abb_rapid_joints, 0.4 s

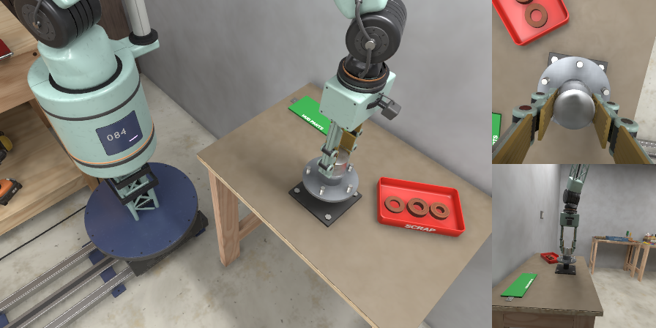R joints -26 37 110 0 32 23, 675 314 149, 0 0 -100, 5 -100 0, 53. Torso joints 143. Base. Camera 947 -194 805, -48 40 -78, 65 76 0
MoveAbsJ [-26.1,37.2,110.5,-0.4,32.4,23.5], vmax, fine, tool0;
g_MoveTo 53.1;
Set_torso [143.0];
Set_base [0.0,0.0,0.0];

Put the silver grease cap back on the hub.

MoveAbsJ [-26.1,38.6,110.8,-0.4,30.7,23.5], vmax, fine, tool0;
g_MoveTo 43.5;
Set_base [0.0,-0.2,0.0];
